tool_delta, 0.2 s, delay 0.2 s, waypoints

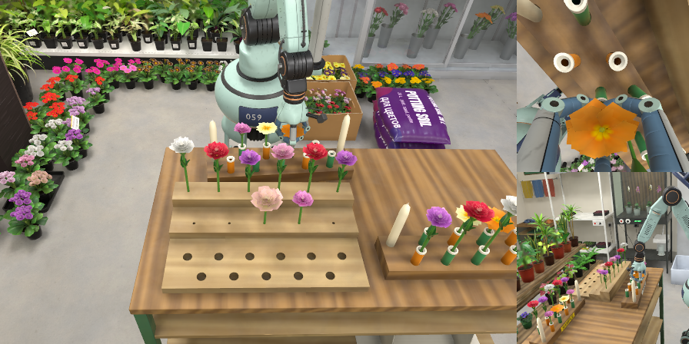R 122 730 905, 3 100 -8, -87 -1 -50, 3, tips 0 -11 132, 8 4 132, -8 4 132. Base. Camera 820, 2 69 73, 100 -3 0

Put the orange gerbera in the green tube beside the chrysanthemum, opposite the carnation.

R500500500500499500497t500500499i499500500m501500500 B501501500
